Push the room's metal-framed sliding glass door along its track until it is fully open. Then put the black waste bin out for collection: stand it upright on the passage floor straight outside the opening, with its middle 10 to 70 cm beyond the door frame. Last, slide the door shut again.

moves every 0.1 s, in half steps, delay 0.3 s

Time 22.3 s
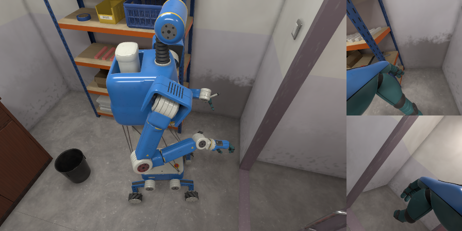C547 R583741406539592506592461501036t515521624i521572625m504572625e465707370 L574744508543590498527485405096t515512623i521394624m504394625e490718523

Re500498500
hold
hold
hold
hold
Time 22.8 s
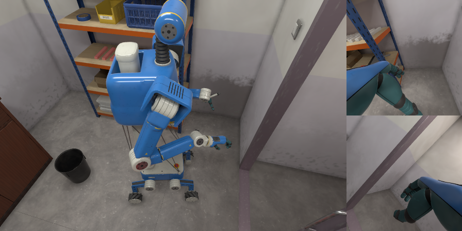C547 R581740411541591505591459511036t515521624i521572625m504572625e463707372 L574744508543590498527485405096t515512623i521394624m504394625e490717523

hold
R500500498
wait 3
B500500499
B500500496
B500500492
B500500488
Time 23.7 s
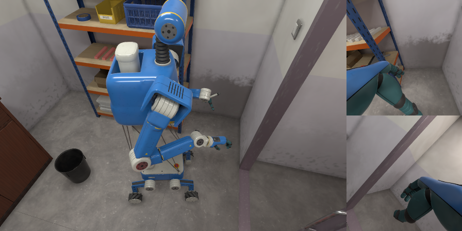C547 R581741411541591505591459511036t515521624i521572625m504572625e463707372 L574744508543590498527485405096t515512623i521394624m504394625e490717523

B500500484
B500500480
B500500476
B500500472
B500500469
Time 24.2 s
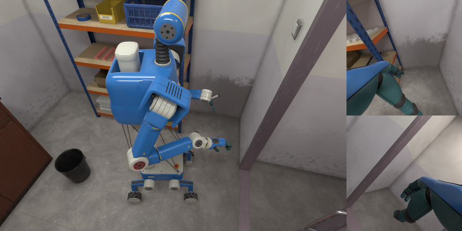C547 R579741407541591504591459507036t515521624i521572625m504572625e460707373 L576744504543590496523485404096t515512623i521394624m504394625e493717522

B500500465
B500500461
B500500458
B500500455
B500500451
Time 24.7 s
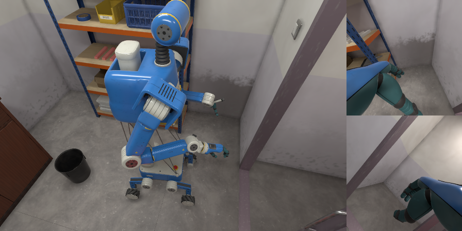C547 R573741396541591499591459496036t515521624i521572625m504572625e452707375 L582744492542590491512485402096t515512623i521394624m504394625e500717521

B500500448
B500500445
B500500442
B500500439
B500500435
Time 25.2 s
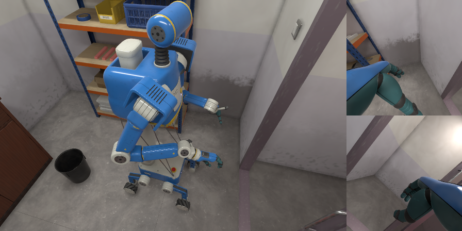C547 R560741378540591491589459478036t515521624i521572625m504572625e436707383 L588744471540590483492485401096t515512623i521394624m504394625e515717515

B500500433
B500500432
B500500429
B500500426
B500500425
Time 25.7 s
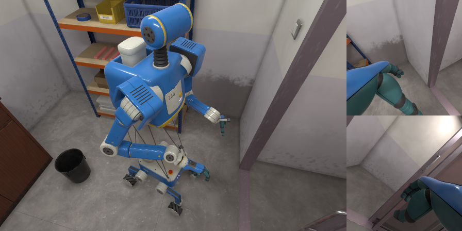C547 R542741363537591482582459459036t515521624i521572625m504572625e423707393 L590744447535590475471485406096t515512623i521394624m504394625e526717507

B500500422
B500500420
B500500419
B500500417
B500500416
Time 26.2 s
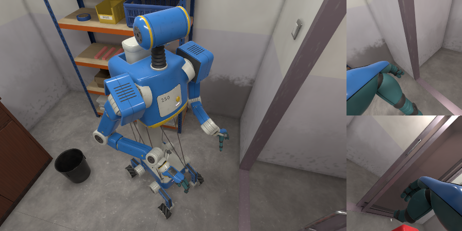C547 R514741349530591472567459438036t515521624i521572625m504572625e409707412 L584744416526590466445485418096t515512623i521394624m504394625e540717492

B500500414
B500500415
B500500413
B500500412
B500500412
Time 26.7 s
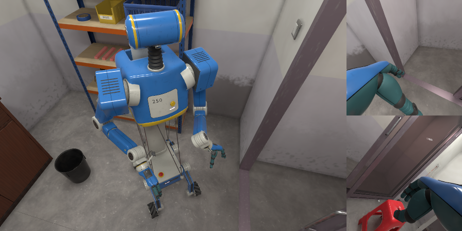C547 R480741344520591464544459420036t515521624i521572625m504572625e400707436 L568744386514590459422485439096t515512623i521394624m504394625e550717472

B500500412
B500500411
B500500412
B500500413
B500500414
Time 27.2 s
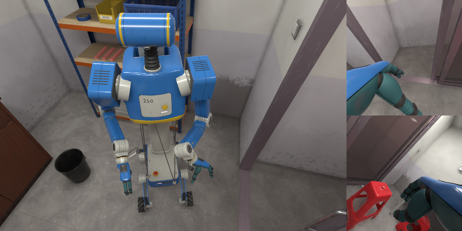C547 R445741350507591460515459410036t515521624i521572625m504572625e400707463 L541744361500590457406485468096t515512623i521394624m504394625e552717448

B500500415
B500500414
B500500415
B500500417
B500500418
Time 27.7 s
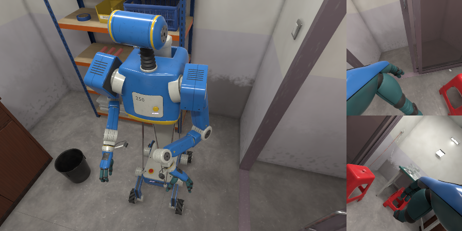C547 R411741369493591460482459410036t515521624i521572625m504572625e410707493 L505744346485590460401485503096t515512623i521394624m504394625e545717421

B500500418
B500500421
B500500423
B500500425
B500500428
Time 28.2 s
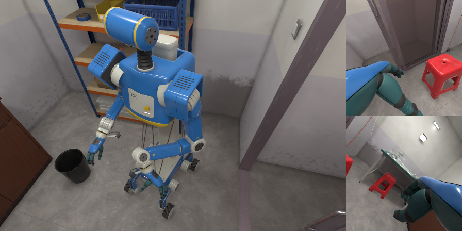C547 R391741392482591463458459419036t515521624i521572625m504572625e423707510 L475744343474590465406485531096t515512623i521394624m504394625e536717406

B500500430
B500500432
B500500434
B500500437
B500500440
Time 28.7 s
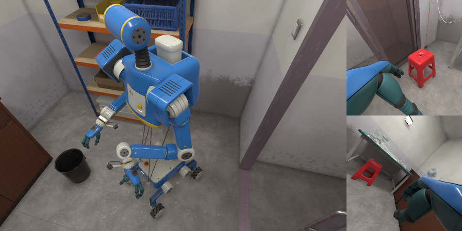C547 R378741419472591470437459434036t515521624i521572625m504572625e441707523 L445744349466590474418485555096t515512623i521394624m504394625e521717392

B500500443
B500500446
B500500449
B500500452
B500500455
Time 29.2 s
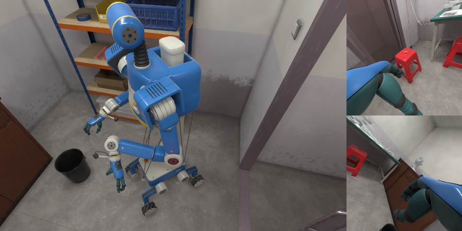C547 R373741443466591477424459450036t515521624i521572625m504572625e459707531 L422744360461590482433485573096t515512623i521394624m504394625e505717385

B500500459
B500500463
B500500466
B500500470
B500500473
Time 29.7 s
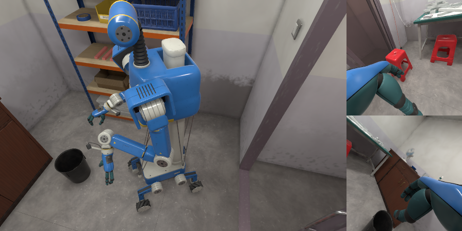C547 R373741462463591483416459463036t515521624i521572625m504572625e473707533 L408744371458590489446485583096t515512623i521394624m504394625e493717381

B500500477
B500500481
B500500485
B500500489
B500500493
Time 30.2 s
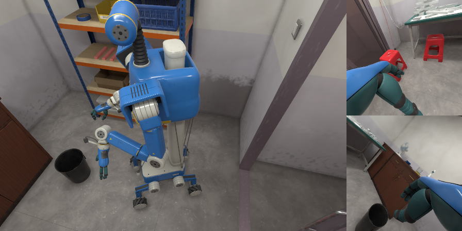C547 R375741473461591487413459472036t515521624i521572625m504572625e483707534 L400744379457590494455485588096t515512623i521394624m504394625e485717380

hold
hold
hold
hold
R502502500 L502502500
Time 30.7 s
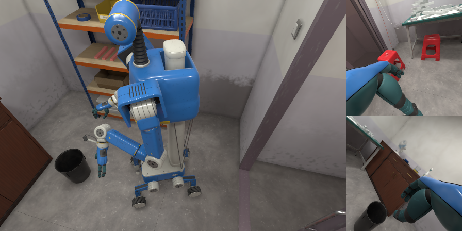C547 R376741476461591488412459475036t515521624i521572625m504572625e486707533 L398744382457590495458485589096t515512623i521394624m504394625e483717380

R502510500e500512500 L502510500e500512500
R502516500e500522500 L500516500e498522500
R500522500e498528502 L500522500e498528500
R500528500e498532500 L500528500e500532500
R500536500e500538500 L502536500e500538500
R502540500e500542500 L502540500e500540500
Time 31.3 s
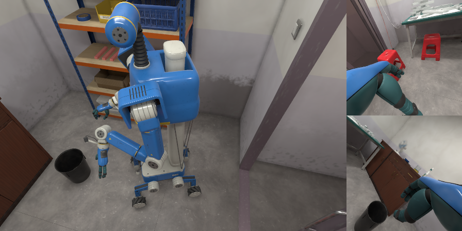C547 R376744476461591488412459475036t515521624i521572625m504572625e486709533 L398747382457590495458485589096t515512623i521394624m504394625e483720380

R502546500e502542498 L502546500e502542500
R502552500e502542496 L500552500e504542502
R500544500e500542498 L500546500e502542502
R500538500e500542500 L500540500e500542500
R500538500e500542500 L502538500e500542500
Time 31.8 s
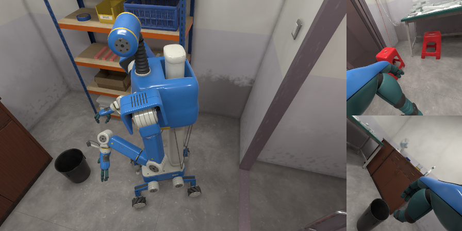C547 R376756476461591488412459475036t515521624i521572625m504572625e486719533 L398758382457590495458485589096t515512623i521394624m504394625e483730380

R502538500e500542500 L502538500e500542500
R502538498e500542500 L502538500e500542500
R502540500e500542500 L500540500e500542500
R500538500e498542502 L500538498e498542500
R500538500e500542500 L500538500e500542500
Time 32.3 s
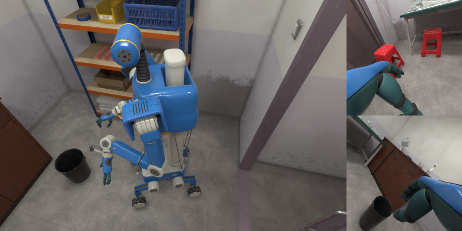C547 R376767476461591488412459475036t515521624i521572625m504572625e486730533 L398770382457590495458485589096t515512623i521394624m504394625e483741380

R500538500e500542500 L502538500e500542500
R502542500e500542500 L502542500e500542500
R502538500e500542500 L502540500e500542500
R502542500e500542500 L500542500e500542500
R500540500e500542500 L500540500e500542500
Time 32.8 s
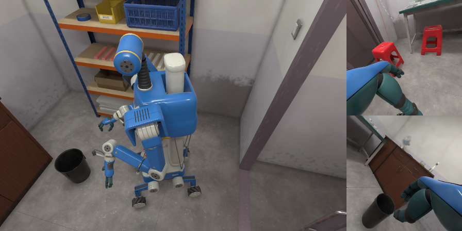C547 R376779476461591488412459475036t515521624i521572625m504572625e486742533 L398781382457590495458485589096t515512623i521394624m504394625e483752380

R500538500e500542500 L500538500e500542500
R500536500e500542500 L502536500e500542500
R502540500e500542500 L502540500e500542500
R502540500e500542500 L500540500e500542500
R502538500e500542500 L500538500e500542500
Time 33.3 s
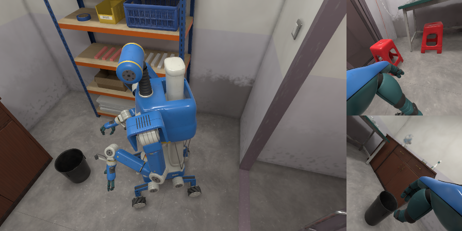C547 R376790476461591488412459475036t515521624i521572625m504572625e486753533 L398793382457590495458485589096t515512623i521394624m504394625e483764380

R500542500e500542500 L500540500e500542500
R500540500e498542500 L502540500e500542500
R500536498e498542500 L502538500e500542500
R502538498e500542500 L500538498e500542500
R502542500e500542500 L500542498e500542500
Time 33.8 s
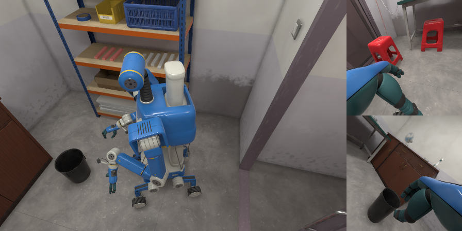C547 R376802476461591488412459475036t515521624i521572625m504572625e486764533 L398804382457590495458485589096t515512623i521394624m504394625e483775380

R500540500e500542500 L500540500e500542500
R500538500e500542500 L502538502e500542500
R500540500e500542500 L502540500e500542500
R502540500e500542500 L500540500e500542500
R500538500e500542502 L500538500e498542500
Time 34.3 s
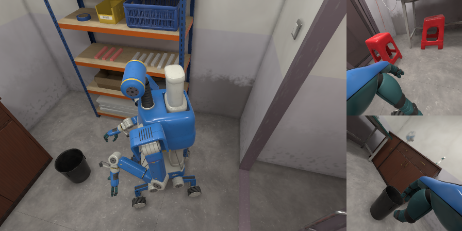C547 R376814476461591488412459475036t515521624i521572625m504572625e486778533 L398817382457590495458485589096t515512623i521394624m504394625e483789380

R500538500e500542500 L500538500e498542500
R500540500e500542500 L500540500e500542500
R502542500e500542500 L502542500e500542500
R502540500e500542500 L502540500e500542500
R500538500e500542500 L500538500e500542500
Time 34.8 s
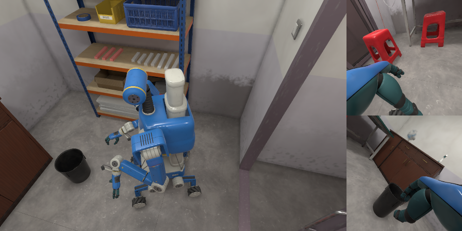C547 R376824476461591488412459475036t515521624i521572625m504572625e486787533 L398827382457590495458485589096t515512623i521394624m504394625e483798380

R500538500e500542500 L500538500e500542500
R500534500e500542502 L500534500e498542500
R502526500e498540504 L500526500e496540498
R502520500e498530504 L500520498e498530498
R500512500e500518500 L502514500e500518500
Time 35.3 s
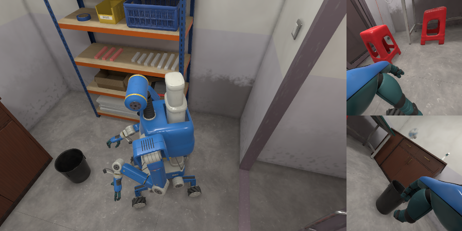C547 R376835476461591488412459475036t515521624i521572625m504572625e486799533 L398838382457590495458485589096t515512623i521394624m504394625e483809380

R500506500e500508498 L502508500e500508500
hold
hold
hold
R456508496t500496500i500505500m500505500
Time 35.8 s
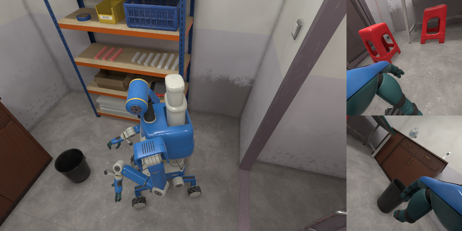C547 R376839476461591488412459475036t515521624i521572625m504572625e486805533 L398842382457590495458485589096t515512623i521394624m504394625e483816380

R412518492500502498500
R392520489t500496500m500504500
R394520489500504498500
R396518489
R396518491502502498500
R396518491502502498500
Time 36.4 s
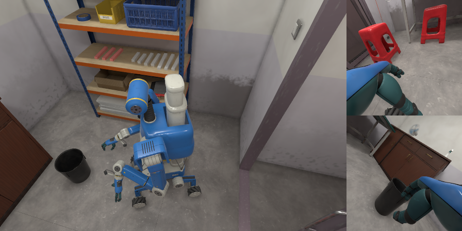C547 R361843475462592489412460475044t515518624i521577625m504577625e470811532 L398842382457590495458485589096t515512623i521394624m504394625e483816380

R396518491500502498500
R398518491500504498500
R396518489e401488472
R396518489502502500500
R404516492502502500500
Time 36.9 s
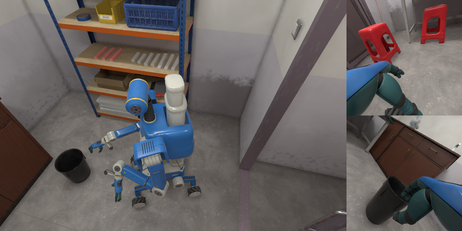C547 R333849472464593490410462477045t515517624i521577625m504577625e443814525 L398842382457590495458485589096t515512623i521394624m504394625e483816380

R442508493
R480500497
R500498500500500500500
hold
hold
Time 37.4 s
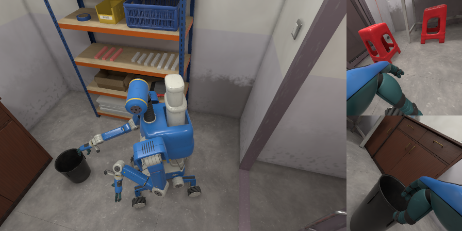C547 R308854470464593492409464479045t515517624i521577625m504577625e420810518 L398843382457590495458485589096t515512623i521394624m504394625e483816380

R494530498
R486564497
R486572495
R490562496
R492554498
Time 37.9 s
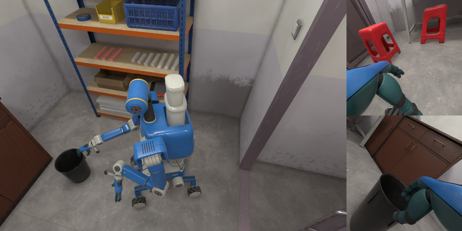C547 R307858470465593492409464479045t515517624i521577625m504577625e420810516 L398842382457590495458485589096t515512623i521394624m504394625e483816380

R492550500
R494546500
R496542498
R498526498
hold
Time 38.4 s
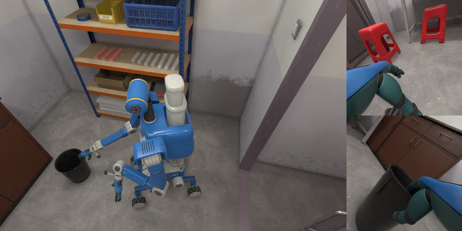C547 R304875469465593492409464479045t515517624i521577625m504577625e415808508 L398843382457590495458485589096t515512623i521394624m504394625e483816380

hold
hold
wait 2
R502496502
hold
R500496502
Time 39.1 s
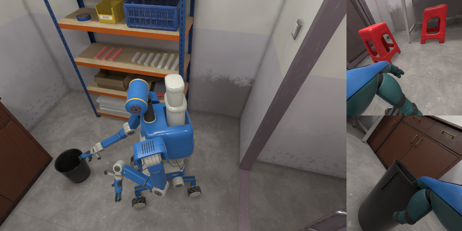C547 R303880469464593492409464479045t515517624i521577625m504577625e412807503 L398843382457590495458485589096t515512623i521394624m504394625e483816380

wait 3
Rt500506500i500495500m500495500
hold
Rt500506500i500498500m500495500
Rt500505500i500502500m500495500
Rt500504500m500495500
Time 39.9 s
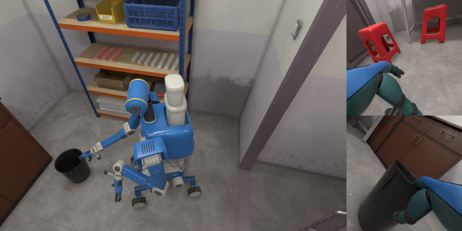C547 R303880469464593492409464479044t515518624i521576625m504576625e412807503 L398843382457590495458485589096t515512623i521394624m504394625e483816380

Rt500504500m500495500
Rt500504500m500495500
Rt500505500m500499500
Rt500505500
Rt500504500
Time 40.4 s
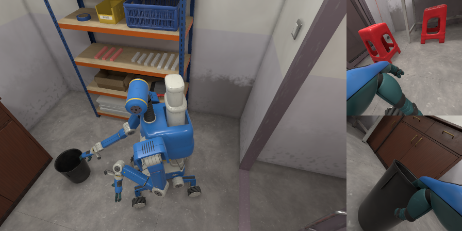C547 R303880469465593492409464479032t515526625i521576625m504568625e412807503 L398843382457590495458485589096t515512623i521394624m504394625e483816380

Rt500504500
Rt500504500
Rt500504500
Rt500504500
Rt500504500
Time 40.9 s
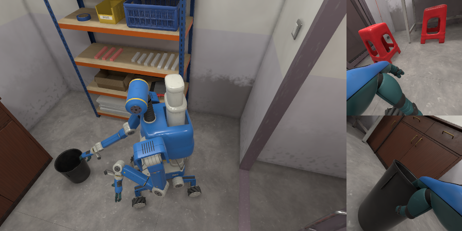C547 R303880469465593492409464479025t515533625i521576625m504568626e412807503 L398843382457590495458485589096t515512623i521394624m504394625e483816380

Rt500504500
Rt500504500
Rt500504500
hold
Rt500506497i500495499m500496498
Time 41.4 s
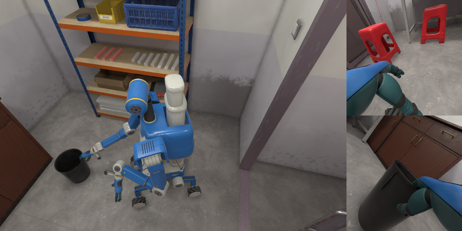C547 R303880469465593492409464479019t515538625i521576625m504568626e412807503 L398843382457590495458485589096t515512623i521394624m504394625e483816380

Rt501515493i500488498m500493497
Rt503523488i500482496m501490496
Rt503520489i500485496m501491497
Rm501490497
Ri500492498
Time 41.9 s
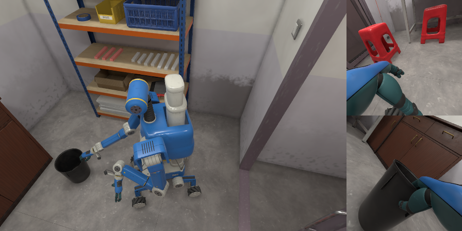C547 R303880469465593492409464479003t516549621i521569624m504565624e412807503 L398843382457590495458485589096t515512623i521394624m504394625e483816380

hold
Rt501517491m500490496
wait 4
Ri499491497m500489496
R502494500
hold
hold
hold
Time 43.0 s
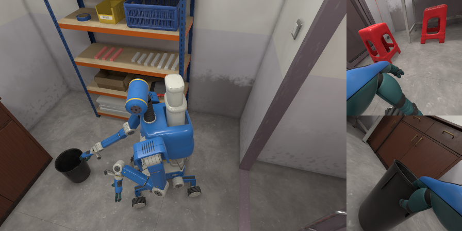C547 R303880469465593492409464479000t517551620i521565623m505564625e412807503 L398843382457590495458485589096t515512623i521394624m504394625e483816380

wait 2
R500492500
R502490500
R506480498
R514468499
R520454497
R526442495
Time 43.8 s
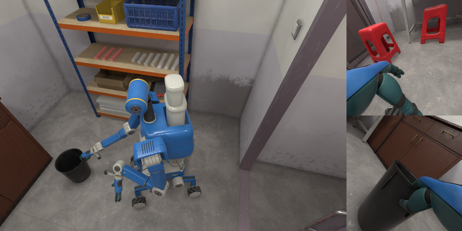C547 R303879469465593492409464479000t516550621i520564623m504564625e412807504 L398843382457590495458485589096t515512623i521394624m504394625e483816380

R536442494
R548450494498498504500
R564462491498494504500
R579472487500492504500e567514535
R591480486500490502500e575514533
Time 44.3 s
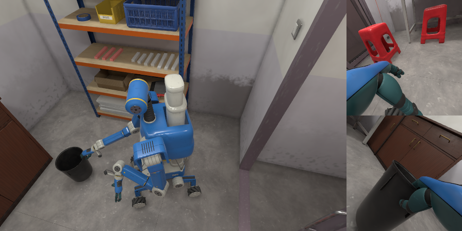C547 R310869468466594492409465479000t516550621i520564623m504563625e421811511 L398843382457590495458485589096t515512623i521394624m504394625e483816380

R595484486498490502500t502519490i500493498m500490495e579512530
R597486484498490504500e581508526
R599486486500490504500e581502524
R599486486500490504500e581498520
R599486486498490504500e581496518
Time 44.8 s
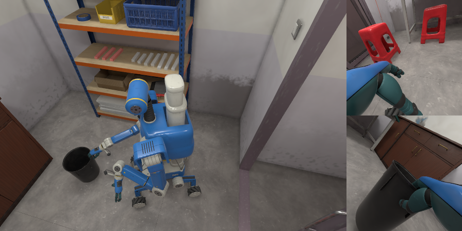C547 R331863465466594489411465473000t516550621i520564623m504563625e440815520 L398843382457590495458485589096t515512623i521394624m504394625e483816380

R597486486498490502500e579492518
R597486484498490502500
R597486484500490504500
R599488486500488504500
R577490489
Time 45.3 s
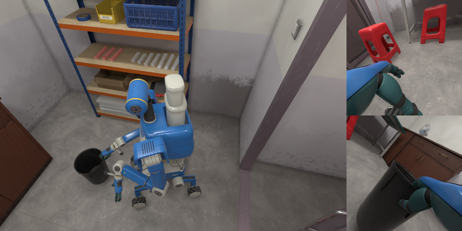C547 R360860461467593486414464464000t516550621i520564623m504563625e465814526 L398843382457590495458485589096t515512623i521394624m504394625e483816380

R536492496498496502500
hold
hold
hold
R500496500498500504500
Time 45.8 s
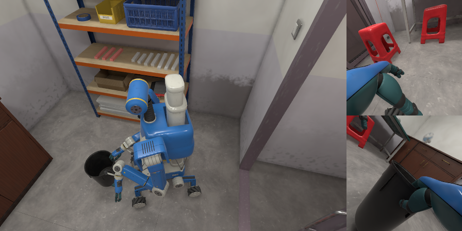C547 R378859458468593484417464458000t516550621i520564623m504564625e478810528 L398843382457590495458485589096t515512623i521394624m504394625e483816380

hold
B500501498
B501502494
B502503491
B503504487
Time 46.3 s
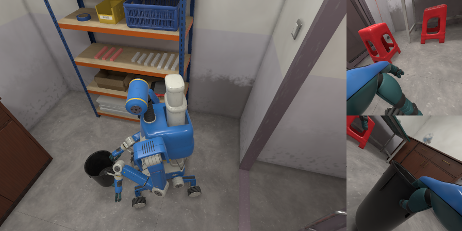C547 R378859458467593483417463458000t516550621i520564623m504564625e478810528 L398843382457590495458485589096t515512623i521394624m504394625e483816380

B503505483
B504506480
Rt502519490i501494499m501488495 B504508476
B505509472
B506510469
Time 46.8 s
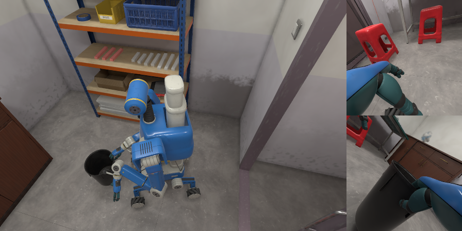C547 R378859460467593485415463462000t516550621i520564623m504563625e480810527 L394843383457590497461485591096t515512623i521394624m504394625e479816378

B507511466
B507512462
B508513458
B509514455
B510515452
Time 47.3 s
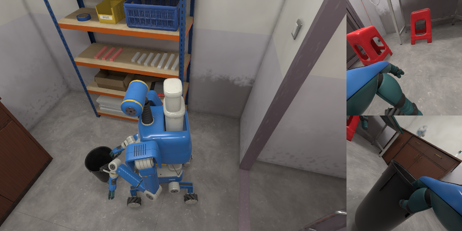C547 R377859466465593488412463471000t516549621i521564624m505563625e486810521 L385843388457590501472485595096t515512623i521394624m504394625e469816373

B510516449
B510517445
B511518443
B512519440
B513520437
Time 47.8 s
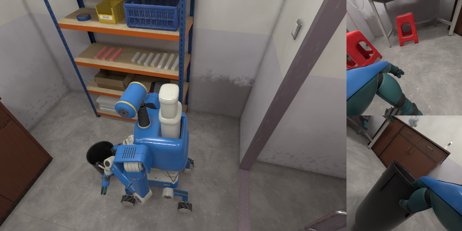C547 R377859475464593495408463487000t516549621i521564624m505563625e494810510 L372843397458590509489485598096t515512623i521394624m504394625e452816368

B513520435
B514521433
B514522430
B514522428
B515523426
